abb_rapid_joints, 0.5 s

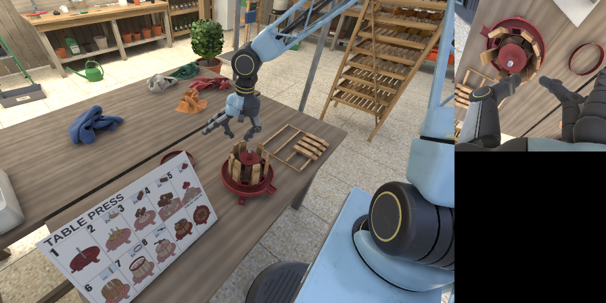R joints 64 32 61 123 -38 45 -10, 574 -127 242, 3 2 -100, 86 50 4, 35, tips 0 -30 176, 30 125 157, 0 28 178, -30 124 158. Torso joints 554. Camera 219 372 744, 46 -55 -70, -76 -65 2
MoveAbsJ [64.0,32.1,60.6,122.6,-38.3,45.2,-9.6], vmax, fine, tool0;
g_MoveTo 34.8;
Set_thumb [0.0,-30.0,175.8];
Set_index [30.3,125.0,156.6];
Set_middle [0.0,28.1,177.7];
Set_ring [-30.3,123.7,157.9];
Set_torso [553.5];

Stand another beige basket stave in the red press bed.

MoveAbsJ [67.1,29.4,47.0,119.9,-31.6,43.5,16.3], vmax, fine, tool0;
g_MoveTo 35.4;
Set_thumb [0.0,-30.2,175.7];
Set_index [30.3,125.8,156.2];
Set_middle [0.0,28.0,177.6];
Set_ring [-30.3,124.4,157.3];
